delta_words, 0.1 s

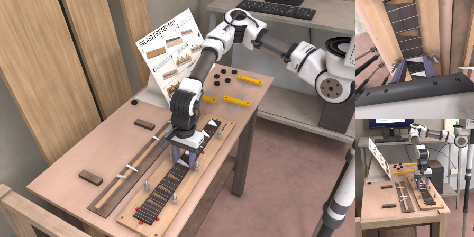R 7 718 696, 0 100 0, -87 0 49, 42. Base. Camera 753, -1 62 79, 100 2 0

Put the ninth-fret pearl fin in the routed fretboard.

R open 10 B500500500
